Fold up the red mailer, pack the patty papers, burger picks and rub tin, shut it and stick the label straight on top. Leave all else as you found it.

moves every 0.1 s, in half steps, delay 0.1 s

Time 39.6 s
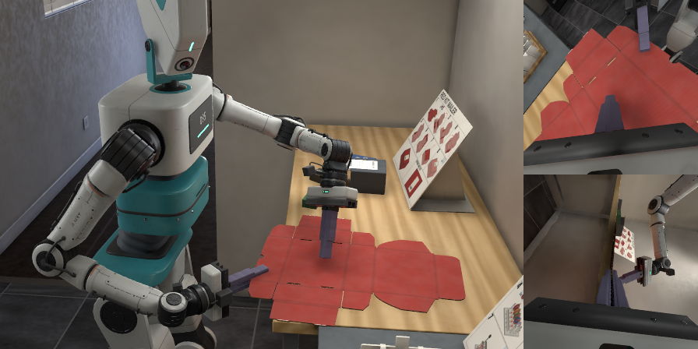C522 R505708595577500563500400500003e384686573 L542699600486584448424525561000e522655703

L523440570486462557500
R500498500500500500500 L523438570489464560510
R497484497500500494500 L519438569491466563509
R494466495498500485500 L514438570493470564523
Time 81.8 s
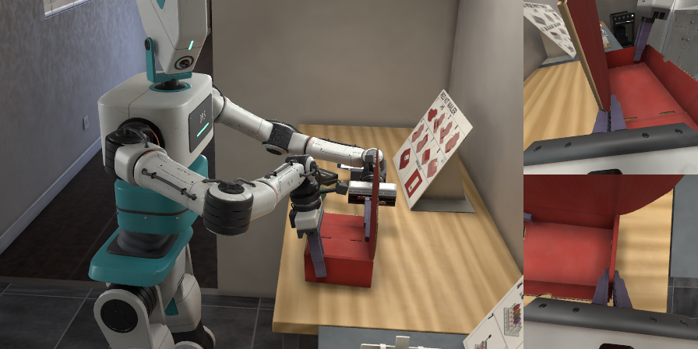C522 R538701581523597496483500401009e487629518 L573701623487548413401501515003e514663713

R510494501500504497495
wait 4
R510500501500506497507
R510506501
R510510501
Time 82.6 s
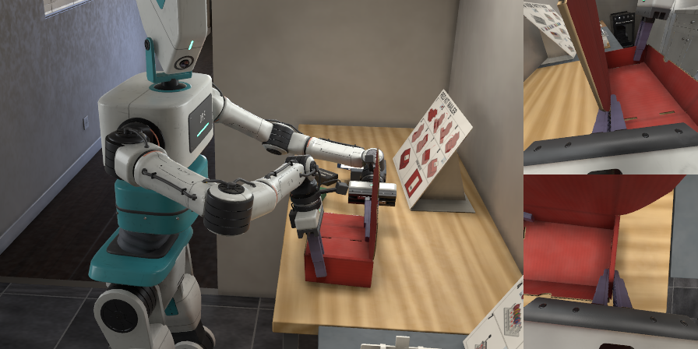C522 R538701581523597496484500401009e487630518 L573701623487548413401501515002e514663713

R510512501
R510514501
R508516500500502500507
R508516500
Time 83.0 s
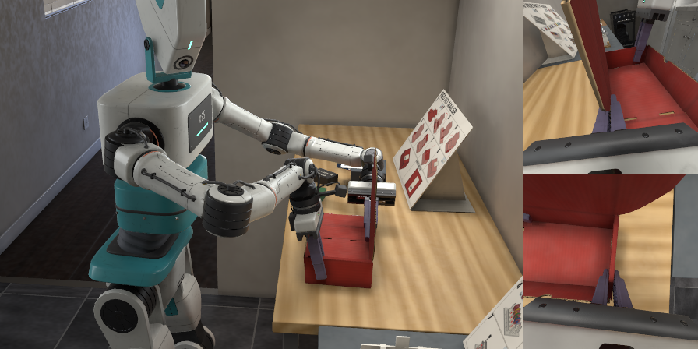C522 R539703581524597497483501402011e487631518 L573701623488549413401502515002e514663713

hold
hold
hold
R503506500499502499512
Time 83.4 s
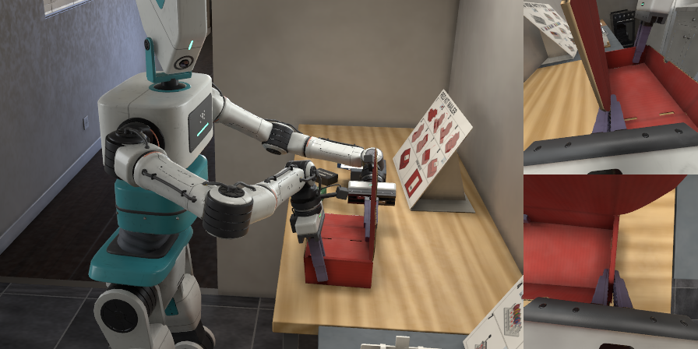C522 R539704581524597496482501402010e487631518 L573701623488549413401502515002e514663713

hold
hold
R501500501
R511490499
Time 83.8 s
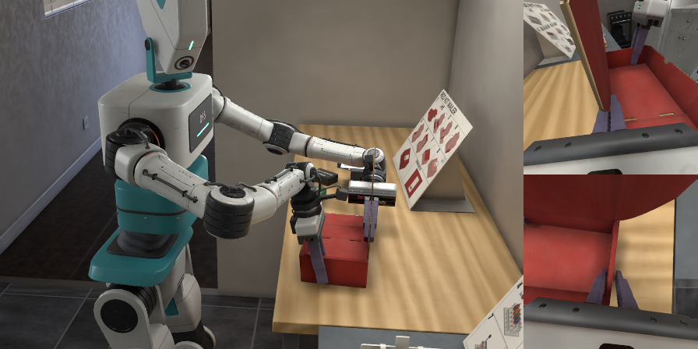C522 R540705581524597496482500402022e488631518 L572701623485549414402501518002e514663712

R525476496
R528472496
R515486498
hold
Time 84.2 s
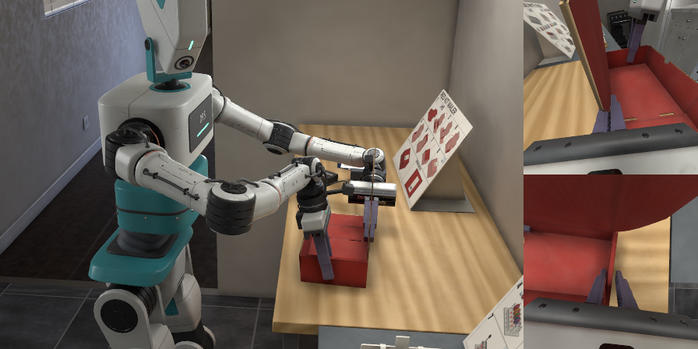C522 R544700581525597495481500402022e489629519 L572701623485549414402501518002e514663712

hold
R500500500
R501500499500500500490
R504500498
R507502498500498500500
hold
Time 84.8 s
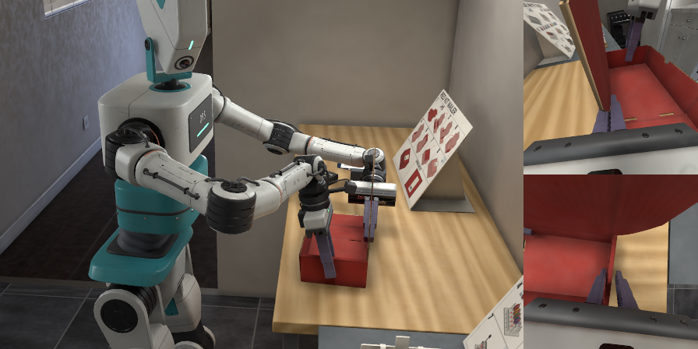C522 R544700580525597495482500402019e489629519 L572701623485549414402501518002e514663712

R503502497
hold
R503500497500500500487
hold
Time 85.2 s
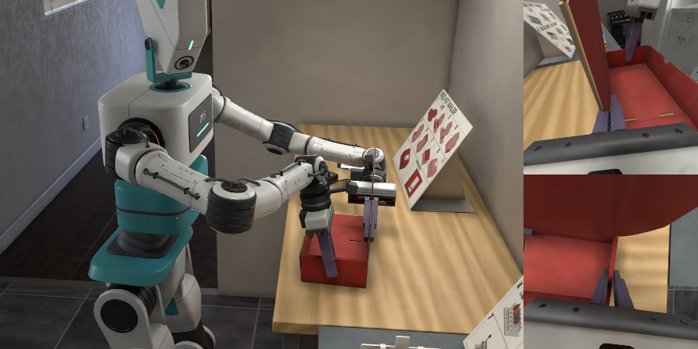C522 R545700581525597496483500401009e489629519 L572701622485549414402501517002e514663712

hold
R500502497499502501500
R500504497
R500508497
R501510496
R501516496
R501520496
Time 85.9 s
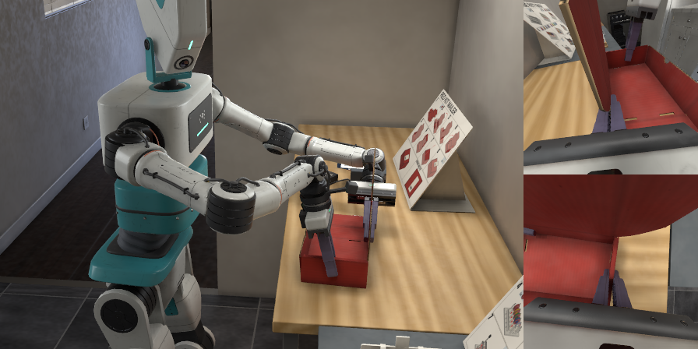C522 R545700581525597496483501401009e489630519 L572701622485549414402501517002e514663712

R501524496
R501526496
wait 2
R501528496499502501507
R501530496
R501532496
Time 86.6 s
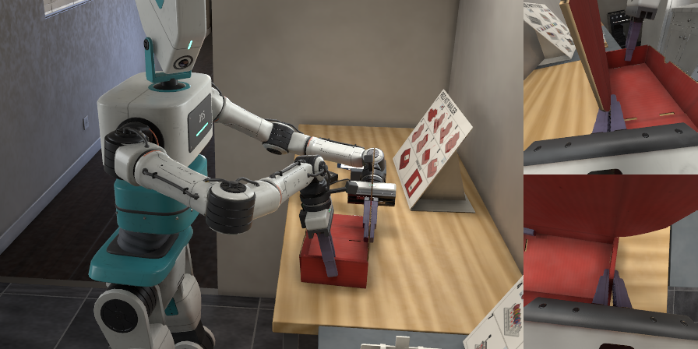C522 R545700581525597496483500401009e489630519 L572701622486549414402501517002e514663712

R501534496
hold
R500520497499502501507
hold
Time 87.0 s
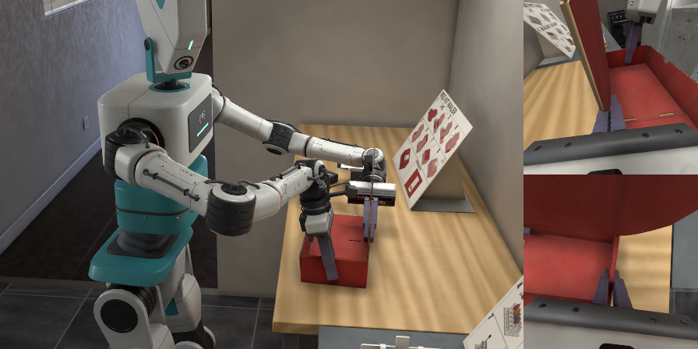C522 R545703581525597496483500401010e489631519 L572701622485549414402501517002e514663712

hold
hold
hold
hold
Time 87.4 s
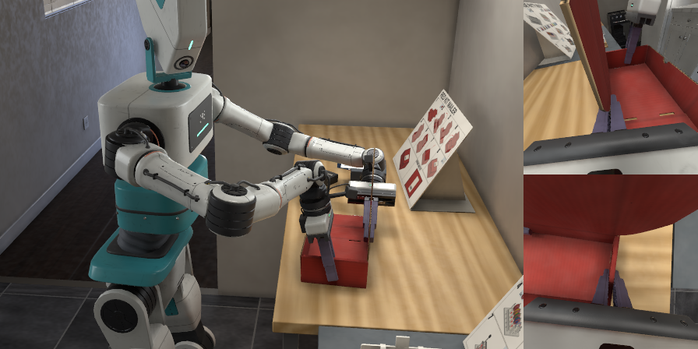C522 R545703581525597496483501401009e489631519 L572701622485549414402501517002e514663712

R498512496500502503490 L497510503501502501540
L497510503501502501540
L497510503501502501540
L497510503500502503540
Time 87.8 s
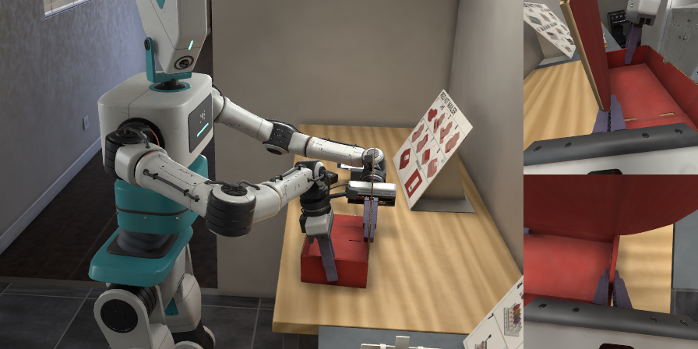C522 R545703581525597497483501401009e488631519 L572701622485549414402501517002e514663712

L497510503500502503540
L500498497500500500531
L501498499
hold
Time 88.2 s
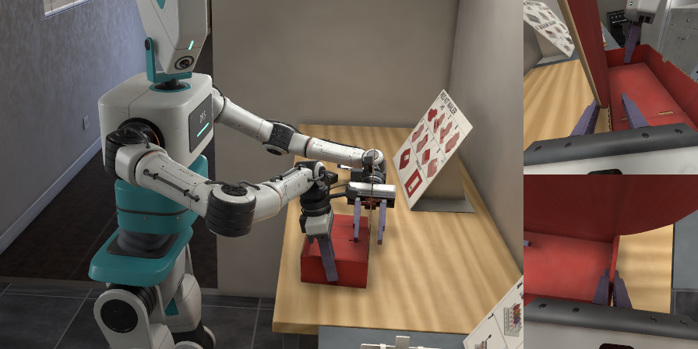C522 R545703581525597497483501401009e488631519 L571702623485549414402501518050e514663713

L502500518508500500500
L505496548523500499500
L509496568534498493500
L507500569540498485500
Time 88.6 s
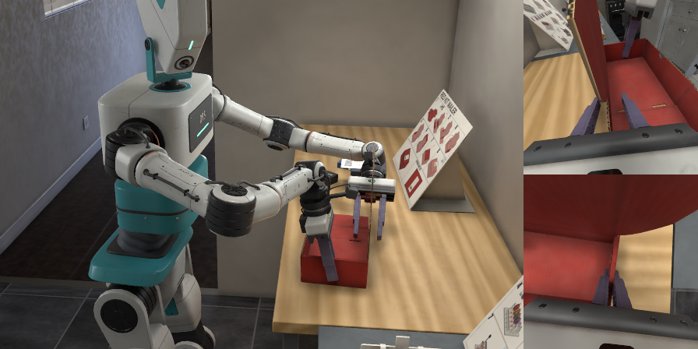C522 R545703581525597497483501401009e488631519 L572701632487562422401501517050e514658718

L504502566546498482500
L506502565546498482500
L488504551535498483500
L454506526516500482500
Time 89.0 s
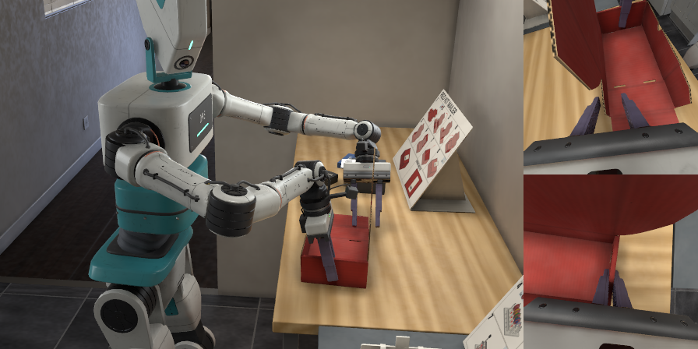C522 R545703581525597497483501401009e488631519 L572701645499584445402509516050e513651727

L435506503505500483500e457496561
L436504484503500481500
L449502467506500481500
L464500451509498481500
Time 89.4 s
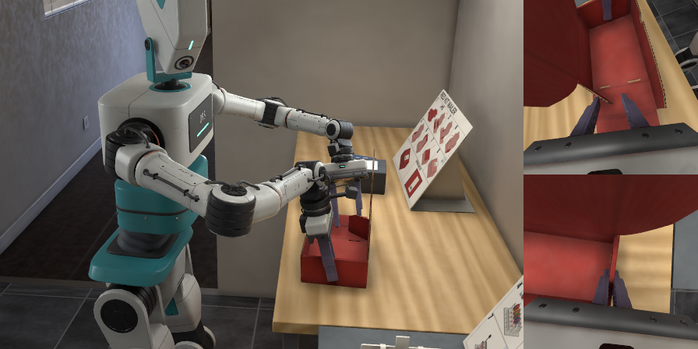C522 R545703580525597497484501401009e488631519 L559702643512585449404523516050e506650737

L482498440509498481500
L500498438509498481500
L517498443506498484500
L532496453502498486500
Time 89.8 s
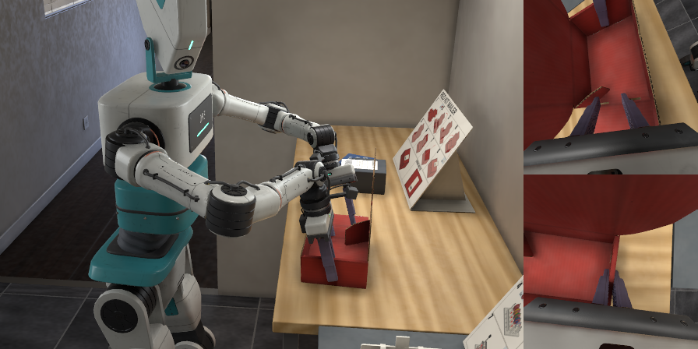C522 R545703580525597496483501402009e488631519 L558702630525586455408536516050e511653729

L531498469499500489500
L519500485
L500478500497502506500
L482438508495502520500e512466508
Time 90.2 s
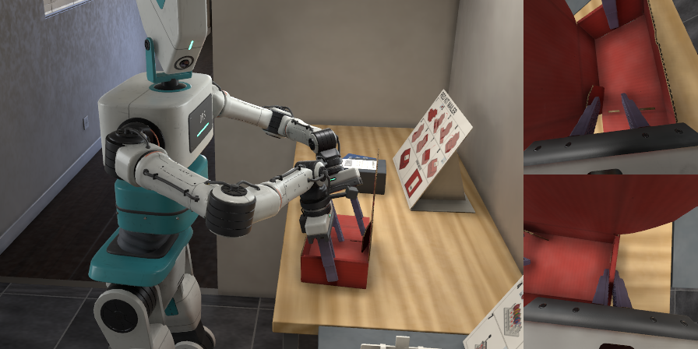C522 R545703580525597496482501402009e488631519 L562700626528585455409538516050e514653725

L469424528496502529500
L466442558496504534500
L463468580495504536500
L457488588494502533500
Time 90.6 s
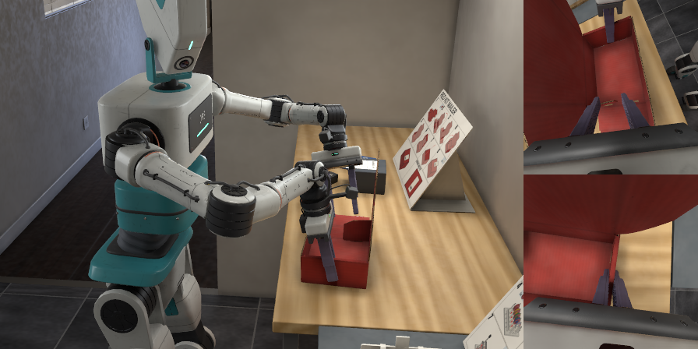C522 R545703580525597496482501402009e488631519 L555687637507587451403517516050e512646733

L444510582498502528500
L429526565500502524500
L437550540501500517500
L465580514503500508500
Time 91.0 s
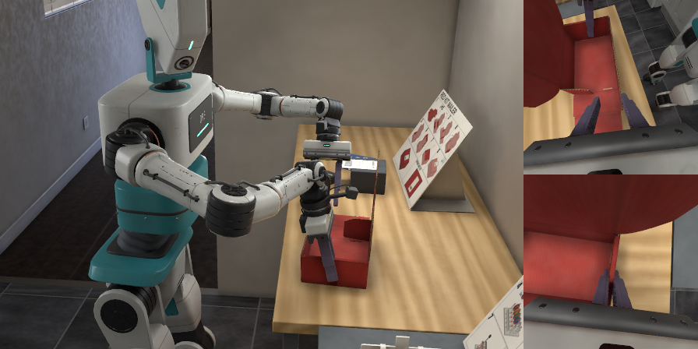C522 R545703580525597496483501402009e488631519 L541692651493586450401501517050e502646744

L504576496
L545540484
L563510476
L555500464503500500500
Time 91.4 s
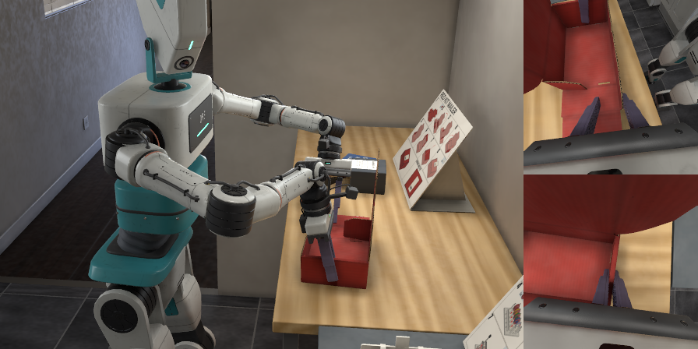C522 R545703580525597496482501402009e488631519 L548702649491587451402499517051e505650738

L539500452506500497500e542500449
L520500442508498497500e539496449
L500500441508498497500
L483498441508500497500
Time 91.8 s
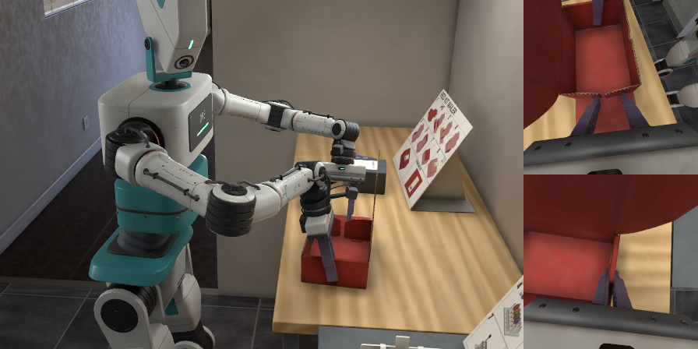C522 R545703580525597496482501402009e488631519 L552702637492589456401499517050e513651727

L468496452507500498500
L457492467
L462494482
L483498492
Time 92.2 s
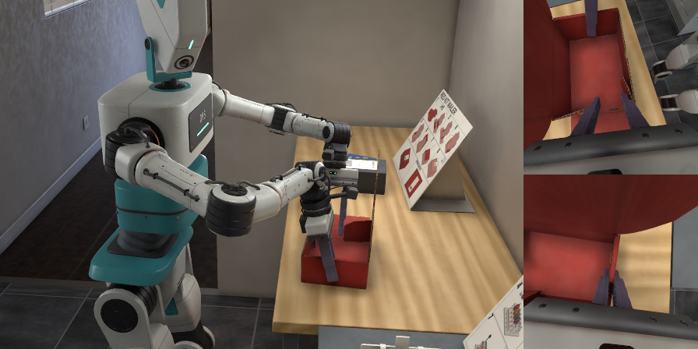C522 R545703580525597496484500401009e488631519 L545701630493591459401500517050e515651723

hold
hold
hold
hold
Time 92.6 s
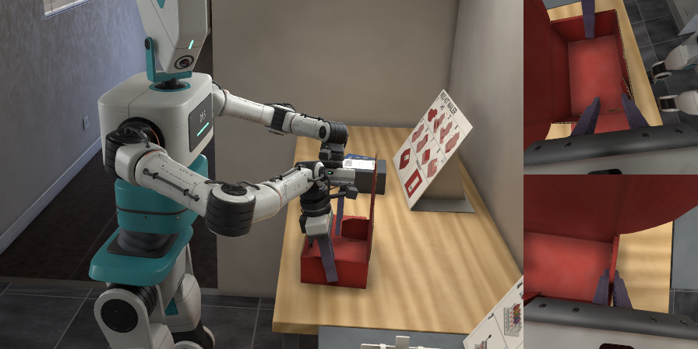C522 R545703580525597496484500401009e488631519 L544701630493591459401500517050e515651723

hold
L502460518
L506422538497504500500
L509422552495520490500
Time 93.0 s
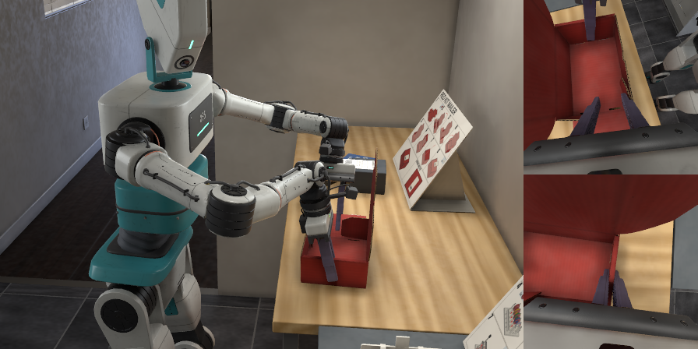C522 R545703580525597497484501401009e488631519 L545692634493590458402501518050e515648726

L511444553492540479500
L511466550489560468500
L512480549485576460500
L512488549487582455500
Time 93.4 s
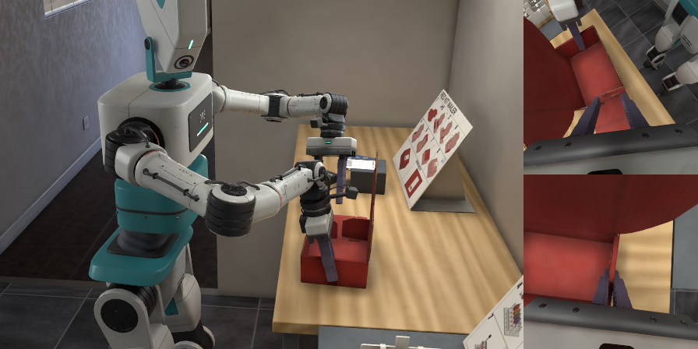C522 R545703580525597497483501401009e488631519 L547683645495588453421525556050e510644736

L511492550487580452500
L506496549486580450500e458492546
L505500551486580447516e455488546
R499510499501502501500 L502506548488578445500
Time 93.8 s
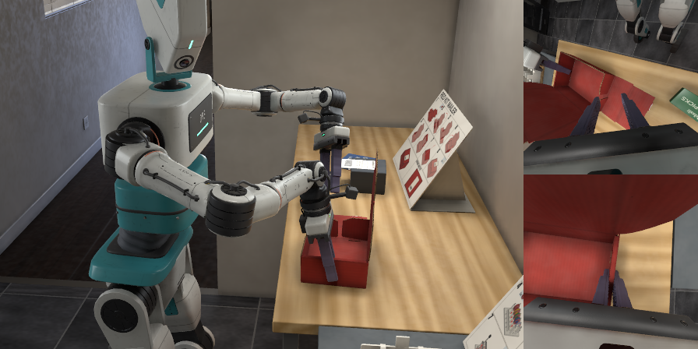C522 R545703580525597497483501401009e488631519 L548682656498584446481552583050e501642746

R499510499506502500500 L499514548490576445533
R500510497508502500500 L495518547490576442500
R500510497511502499500 L492522547490576442540
R500510497510502501500 L489526547492574441532
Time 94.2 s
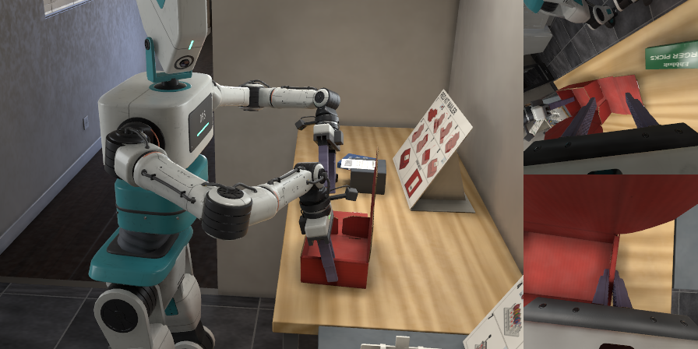C522 R545703580526597502484506402009e486632516 L547685667500580440550552569090e489641754

R499510499508502500500 L491530543492570441520
L491546527494556451500
L492560509496538463500
R500510500501502501500 L492556490499520480500
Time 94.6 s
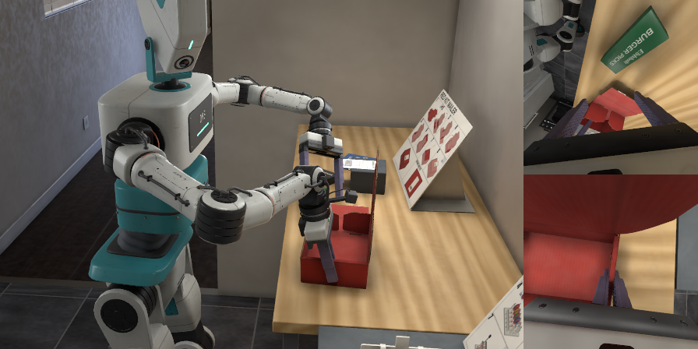C522 R545703580526596505483510402009e484632515 L545695673503576435588529537110e481639759

L495544473
L492526447
L490508425500500500500
R499510501494502503500 L491496427500500497500
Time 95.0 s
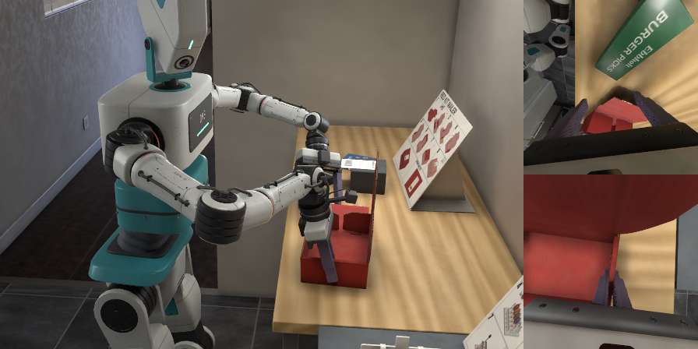C522 R545703579526596504482509402009e484632515 L544701663504576435590526535110e484645756

R498510509492500503500 L487490428500502494500e525516482
R499510510489498503500 L490486442509502487500
R499510507492500503500 L494478454519502482500
R499510507496500502500 L497474459526502478500
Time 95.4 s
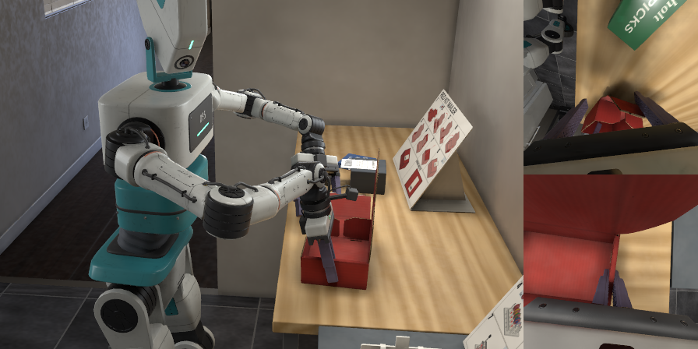C522 R545703580525597496483500401009e488631519 L541698650510580441592515536110e491648751

L497474462530502473500
L494476459531502472500
L494480456534500472500
L494484456536498476500
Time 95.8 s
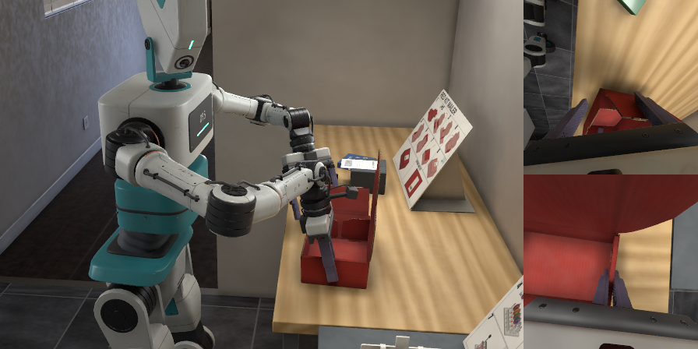C522 R545703580525597496484500401009e488631519 L540693642527588461593487535110e504651739

L495488458533496482500
L504492460529494489500
L514496461527494495500
L511502456526494502500e549482399
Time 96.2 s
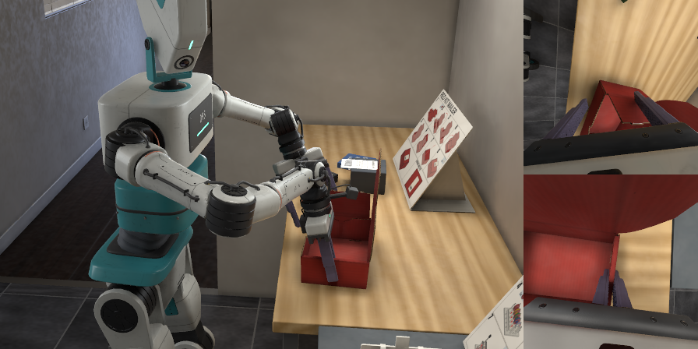C522 R545703580525597496482500402009e488631519 L541691633537591483589470535110e518652716

L502506448523494507500e545464400
L493512442513498512500e533460419
L491520448503498514500e519474447
L493522466498496517500e507492471
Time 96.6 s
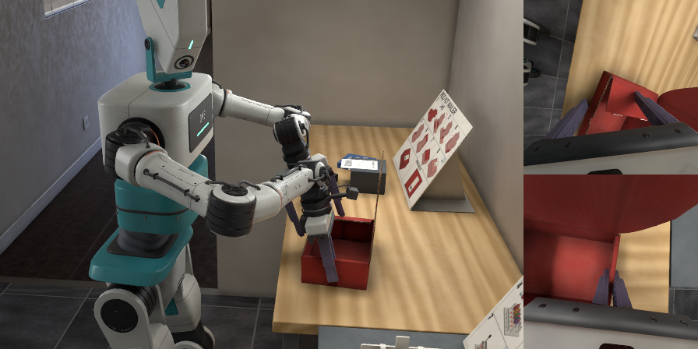C522 R545703579525597495481500402009e489631519 L541693623532595496589471536110e526645698

L495518482498494517500e501502487
L495518490499492518500e502494491
L496516496502490518500e505484491
L499510499e504488496
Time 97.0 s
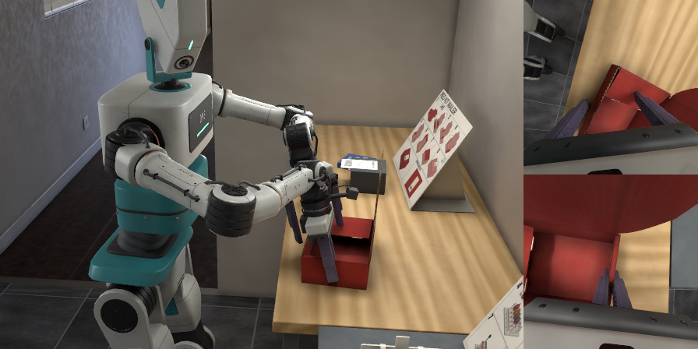C522 R545703580525597495482500402009e488631519 L540695620521598499589481542110e527643694

hold
L499506501499500504500
hold
hold
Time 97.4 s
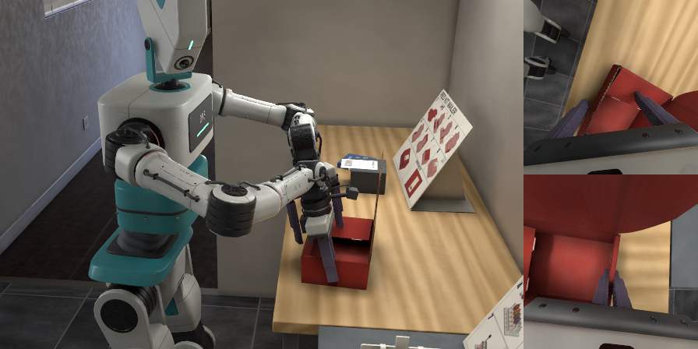C522 R545703580525597495482500402009e488631519 L540695620520598499589482543110e527642694

L503516497502498510500
L507524493506496517500
R497510506501498501500 L504530493512494519500
L496534499514492518500e501496466
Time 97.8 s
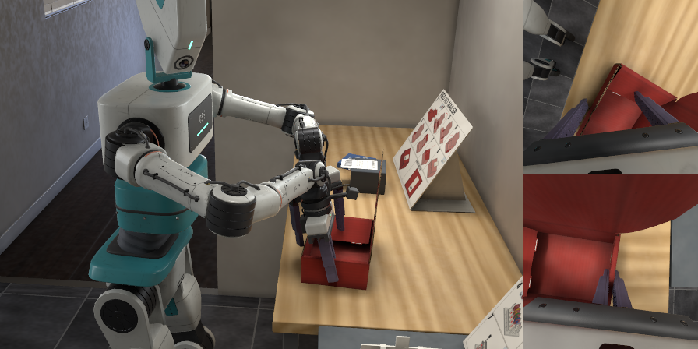C522 R545703580525597495482500402009e489631519 L541698619512599506588487545110e527642689

L493536502512492516500e502490474
L495534506511494515500e500494479
L501528511506496514500
L507522520501498514500
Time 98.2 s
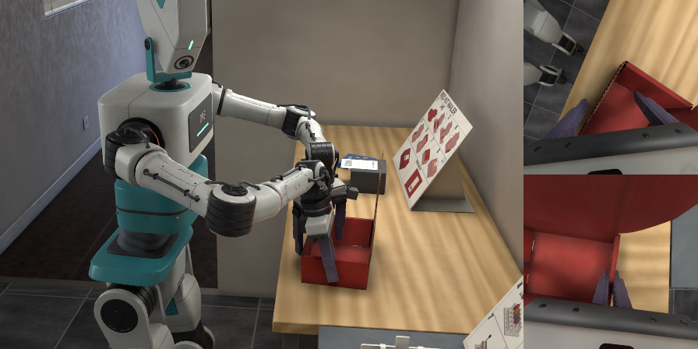C522 R545703580525597495482500402009e489631519 L540704619502599515587491548110e527641684

L507508525499498510500
L507500531
L509496532
L510492536
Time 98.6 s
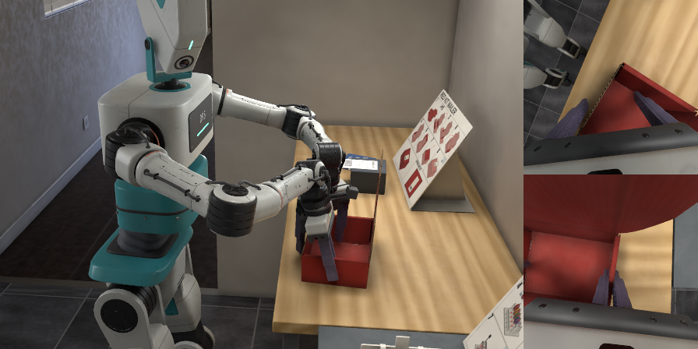C522 R545703581525597497482501402009e489631520 L540704623498599513588496547108e527641688

L512490538
L510490539506502500500e504478528
L500492541504536501500e506466532
L490494540500570503500e502476542
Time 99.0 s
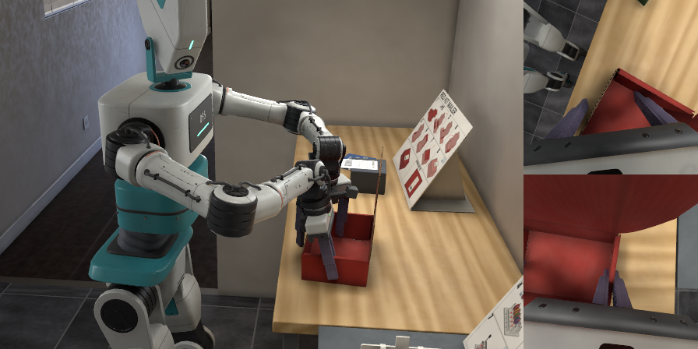C522 R546703582525597498482503402009e489631520 L540702627498599511594498534108e528638693

L491496549497588500500e497484557
R495510487 L500498557497592497500
L511500559497594494500
L518502557498596493483
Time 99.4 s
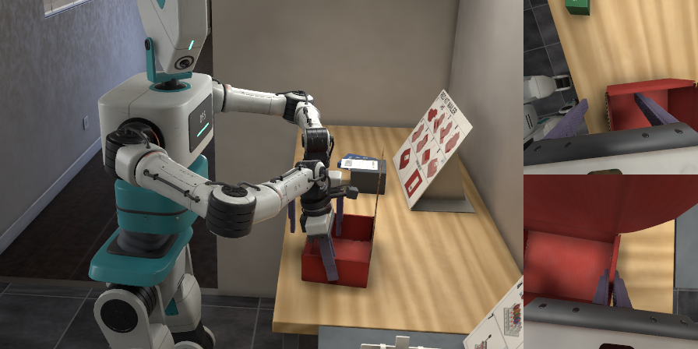C522 R545703581525597496482501402009e489631520 L539701637506600504593496464110e526635708

L528504553505598491500
L537502545508596488466
L544500535512596487500
L548500530516594485480e494478522
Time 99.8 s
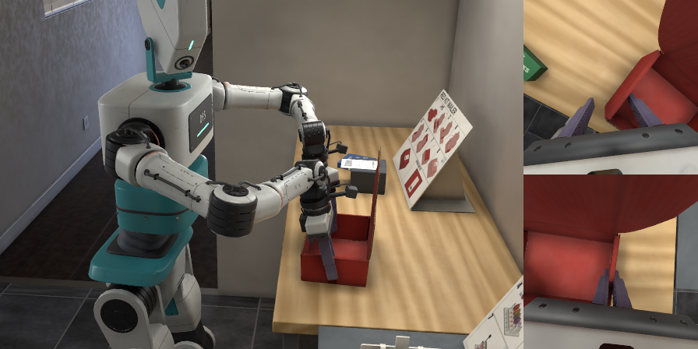C522 R545703582525597497483502401009e489631520 L545702643515599497541491409078e523633719

L549496518518594484500e498476511
L543496512519586482481e499480507
L527496500514552488500
L513500498508516494480
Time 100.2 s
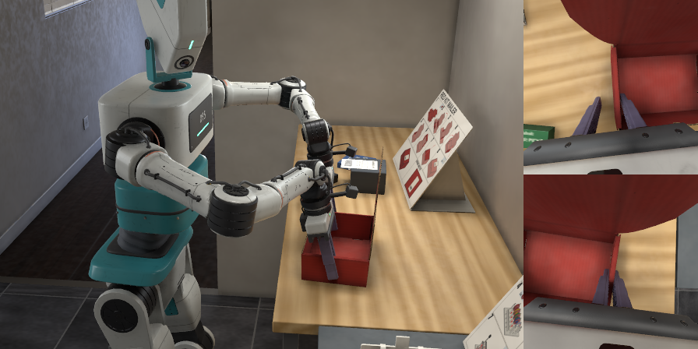C522 R546703582525597498481502402009e489631520 L552700642522597493481497402044e523629720

L504500490506500497500
L504500493507496498482
L501498482
L501498482504498498494
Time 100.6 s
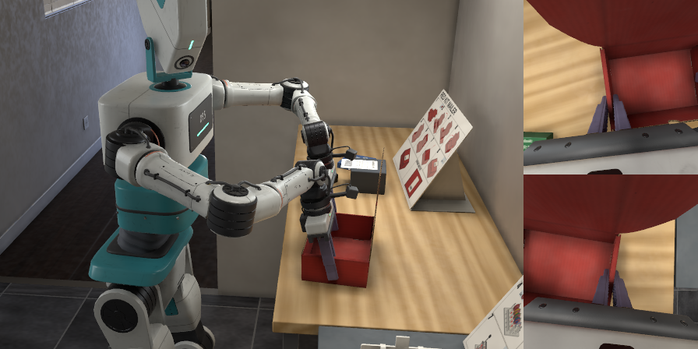C522 R546703581525597497481502402009e489631520 L551700637523597495480499402012e525629715

L499498483501498499494
L501498487499500499495
hold
hold
L501502493497500500507
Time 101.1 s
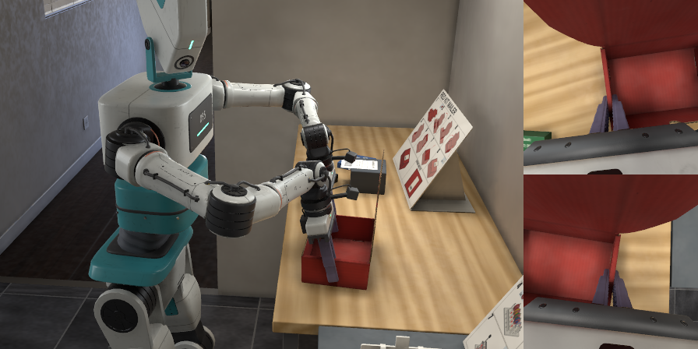C522 R545703580525597496481500402009e488631519 L551701636523597497481501402008e526629713

L501506493
L501510493
L501512493
L501518493
